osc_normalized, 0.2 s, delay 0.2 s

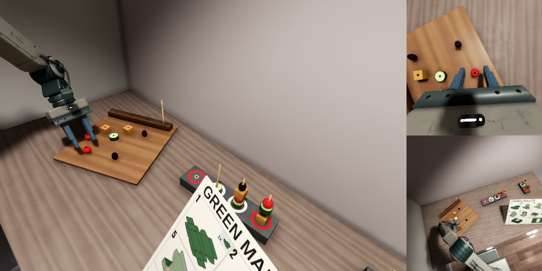R 540 159 65, 4 -50 -87, -100 -8 0, 43. Base. Camera 363 -480 547, 61 51 -61, 68 -72 8

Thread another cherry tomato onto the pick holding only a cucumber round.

[0.002, 0.001, -0.066, 0.000, 0.000, 0.000, 0.22, 0.000, 0.000, 0.000]
